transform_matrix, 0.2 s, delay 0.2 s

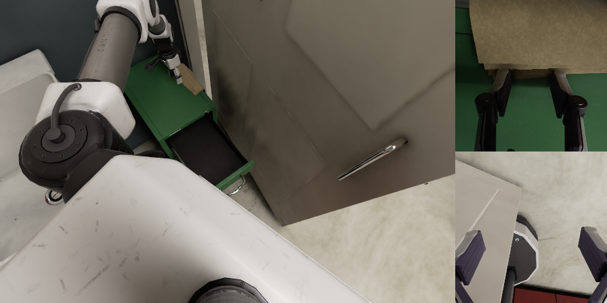R 563 -248 763, 0 0 -100, 0 -100 0, 96. L 508 622 637, 0 0 -100, -24 -97 0, 43. Camera 102 36 1421, 30 23 -93, 60 -80 0
right matrix: 1.000 0.000 -0.001 0.563 0.000 -1.000 -0.002 -0.248 -0.001 0.002 -1.000 0.763; gripper: 0.096
left matrix: 0.971 -0.237 -0.005 0.508 -0.237 -0.971 -0.002 0.622 -0.004 0.003 -1.000 0.637; gripper: 0.043

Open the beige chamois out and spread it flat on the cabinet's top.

right matrix: 1.000 0.000 -0.001 0.563 0.000 -1.000 -0.001 -0.248 -0.001 0.001 -1.000 0.763
left matrix: 0.961 -0.275 0.000 0.537 -0.275 -0.961 0.001 0.621 -0.001 -0.001 -1.000 0.635
